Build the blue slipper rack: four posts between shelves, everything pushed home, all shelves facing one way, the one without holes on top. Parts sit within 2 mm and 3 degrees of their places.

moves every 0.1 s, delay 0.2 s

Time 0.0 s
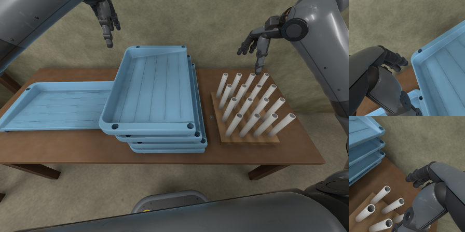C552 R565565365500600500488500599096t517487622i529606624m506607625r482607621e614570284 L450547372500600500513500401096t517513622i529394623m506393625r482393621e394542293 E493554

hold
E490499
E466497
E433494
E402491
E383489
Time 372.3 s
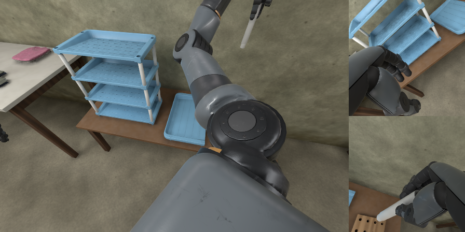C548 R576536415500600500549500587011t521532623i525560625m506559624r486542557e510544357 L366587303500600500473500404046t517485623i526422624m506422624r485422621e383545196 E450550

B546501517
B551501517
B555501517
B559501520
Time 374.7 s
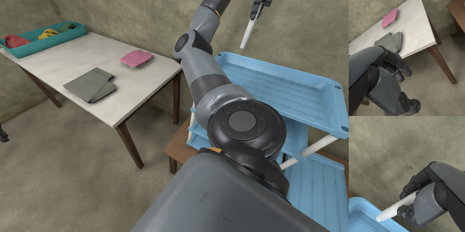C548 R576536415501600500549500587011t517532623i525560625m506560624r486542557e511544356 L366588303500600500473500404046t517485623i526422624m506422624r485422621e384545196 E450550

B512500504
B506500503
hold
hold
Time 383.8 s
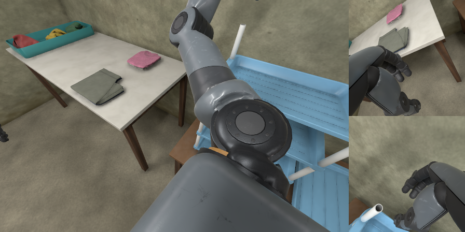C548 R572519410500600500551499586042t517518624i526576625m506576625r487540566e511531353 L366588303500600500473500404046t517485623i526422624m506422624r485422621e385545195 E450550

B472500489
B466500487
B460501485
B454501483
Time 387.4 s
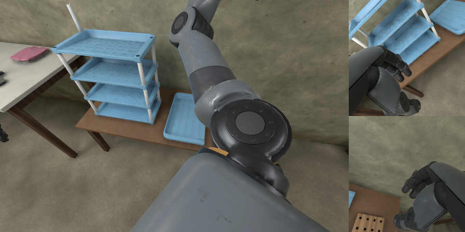C548 R572519410500600501551499586042t517518624i526576625m506576625r487540566e510532354 L366588303500600500473500404046t517485623i526422624m506422624r485422621e384545196 E450550

hold
R509510492
R518523485
R520538485500501500500
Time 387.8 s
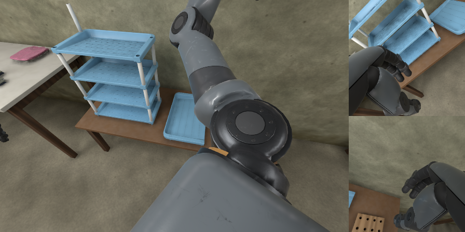C548 R574521409500600501551499586042t517518624i526576625m506576625r487540566e510533354 L366588303500600500473500404046t517485623i526422624m506422624r485422621e384545196 E450550

R517548488
R512554490
R509555492
R508555493
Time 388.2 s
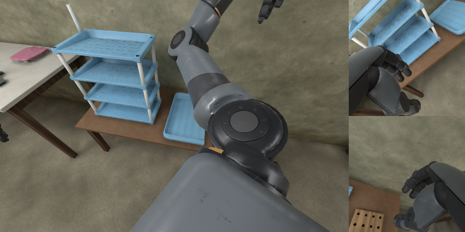C548 R580540403500600501551499586042t517518624i526576625m506576625r487540566e508546354 L366588303500600500473500404046t517485623i526422624m506422624r485422621e384545195 E450550

R507554494
R506555496
R505556497
R504556497499501500500e490526489
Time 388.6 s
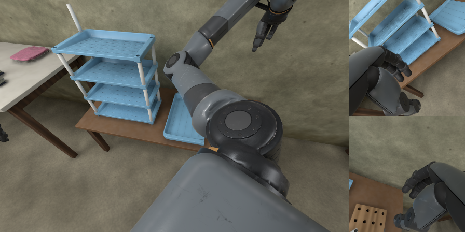C548 R584564401500600501551499586042t517518624i526576625m506576625r487540566e504560351 L366588303500600500473500404046t517485623i526422624m506422624r485422621e384545196 E450550

R503555497
R503555497
R503555497
R503556498
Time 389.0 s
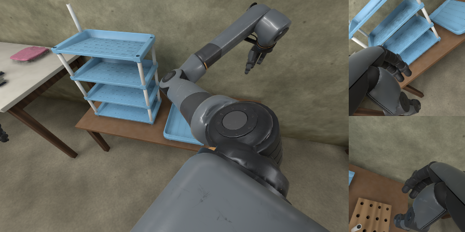C548 R585589400500600500552500586042t517518624i526576625m506576625r487540566e501572346 L366588303500600500473500404046t517485623i526422624m506422624r485422621e384545196 E450550

R503556498
R502555499
R501555499e497519487
R501556499e499518487
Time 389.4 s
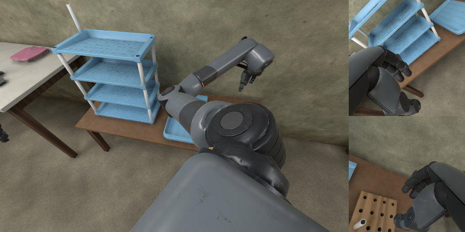C548 R586613399500600500552500586042t517518624i526576625m506576625r487540566e499583340 L366588303500600500473500404046t517485623i526422624m506422624r485422621e384545196 E450550

R501556499e501519487
R501555499e503519487
R501555499e505518487
R501556499e507517488
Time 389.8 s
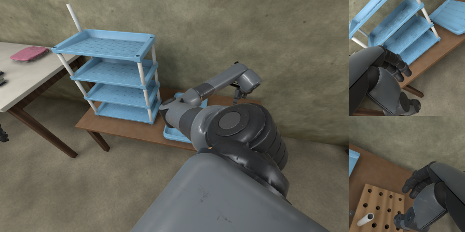C548 R587637399500600500552500586042t517518624i526576625m506576625r487540566e500590335 L366588303500600500473500404046t517485623i526422624m506422624r485422621e384545196 E450550

R501555500
R500548500
R500538500
R500521500
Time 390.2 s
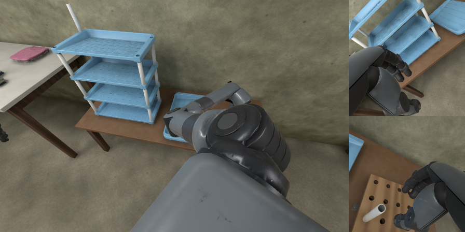C548 R587660399500600500552500586042t517518624i526576625m506576625r487540566e504598330 L366587303500600500473500404046t517485623i526422624m506422624r485422621e384545195 E450550

R500507499
hold
hold
hold
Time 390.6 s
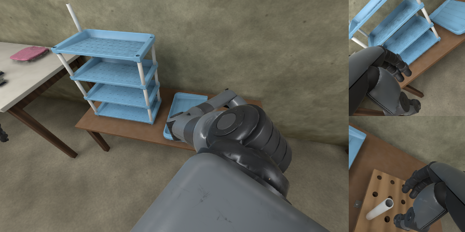C548 R587666399500600500552500586042t517518624i526576625m506576625r487540566e506599329 L366587303500600500473500404046t517485623i526422624m506422624r485422621e384545196 E450550

hold
R500500501
R500499502
hold
R500500500
hold
